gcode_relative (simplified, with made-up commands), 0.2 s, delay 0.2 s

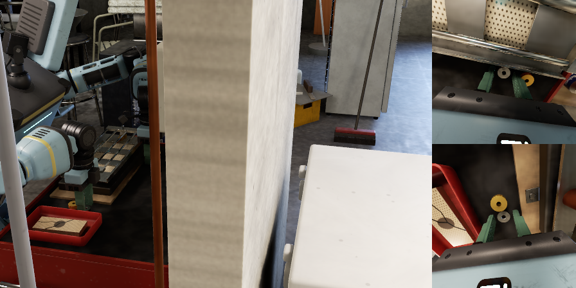R 413 -220 14, 0 0 -100, 0 100 0, 39. L 488 114 14, -1 -1 -100, 0 100 -1, 39. Base. Camera 1052 -1462 798, -20 89 -40, 98 22 1

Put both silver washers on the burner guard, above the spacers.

T1 G91 G1 X0.0 Y-0.1 Z2.0 A0.0 B0.0 C0.0 S22.6
T2 G91 G1 X0.1 Y0.0 Z2.0 A0.0 B0.0 C0.0 S22.6
